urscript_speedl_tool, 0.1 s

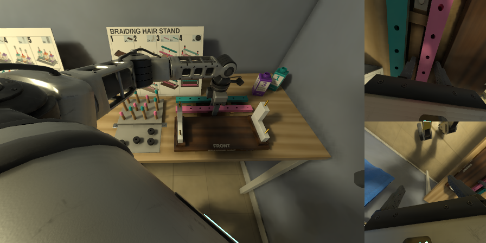R 303 199 17, 0 100 0, -80 0 60, 110. L 144 468 432, 0 100 0, 1 0 -100, 46. Base. Head 37 53. Camera 490, 0 79 61, 100 0 0

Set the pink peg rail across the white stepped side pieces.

speedl(in_tool([0.000, 0.000, 0.000, 0.00, 0.00, 0.00]), a=5) # right
rq_move(0) # right
speedl(in_tool([0.000, 0.000, 0.000, 0.00, 0.00, 0.00]), a=5) # left
rq_move(240) # left
set_base([0.000, 0.000, 0.00])
set_head([0.00, 0.00])
